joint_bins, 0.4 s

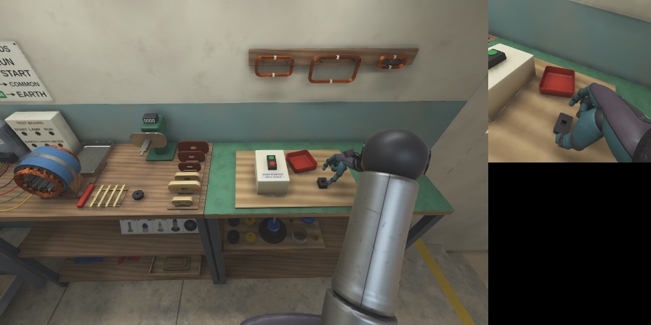R joints 18 51 -16 77 -109 -52 112, 653 -144 82, -3 42 -91, 100 8 0, 39, tips 15 10 125, 15 84 126, 6 44 74, -10 41 66, -22 39 60. Torso joints 660. Camera 25 157 730, 72 4 -69, 6 -100 0

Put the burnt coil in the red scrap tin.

128 138 131 126 135 135 121 104 128 128 128 128 128 128 128 128 128 128 128 128 128 128 128 128
